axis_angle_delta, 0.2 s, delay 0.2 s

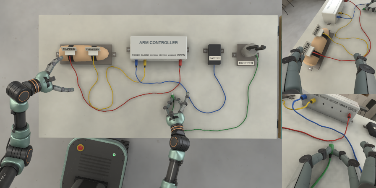R 599 -374 18, 79 26 -55, 47 -83 29, 35, tips 0 -2 142, 12 85 140, -12 16 148. L 616 134 169, 45 -52 -73, -85 -50 -17, 126, tips 0 75 145, 12 -74 147, -12 -74 147. Base. Camera 614 -224 1538, -1 0 -100, 20 -98 -1

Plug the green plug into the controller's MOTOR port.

right position: -1.3 -0.3 1.3; rotation: -0.37 0.50 -0.78 0.4; gripper: 2.3; thumb: 0.0 2.0 -1.3; index: 0.0 0.6 -0.3; middle: 0.0 -3.4 -1.8
left position: 0.0 0.0 0.0
base: 0.0 0.0 0.0
